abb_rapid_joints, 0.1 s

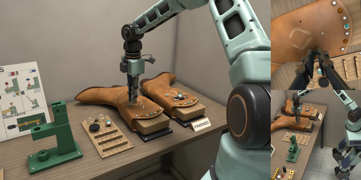R joints 48 50 41 85 144 -58 110, 560 -209 925, 1 1 -100, -95 30 -1, 11. Torso joints 378. Base. Camera -23 380 1345, 63 -65 -42, -72 -69 0
MoveAbsJ [48.1,50.5,41.5,84.8,143.7,-58.3,109.5], vmax, fine, tool0;
g_MoveTo 11.4;
Set_torso [378.2];
Set_base [0.0,0.0,0.0];

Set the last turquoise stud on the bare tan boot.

MoveAbsJ [51.0,52.4,40.9,80.6,143.4,-59.9,104.2], vmax, fine, tool0;
g_MoveTo 0.0;
